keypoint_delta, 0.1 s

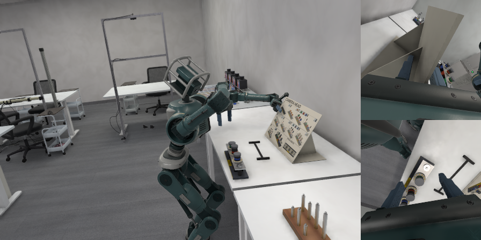R 210 530 1457, 1 100 0, 74 -1 67, 80. L 618 565 1624, -5 18 -98, -86 -51 -5, 35. Base. Camera 747, -3 32 95, 99 11 0

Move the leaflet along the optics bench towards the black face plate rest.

L501497518 B500500500
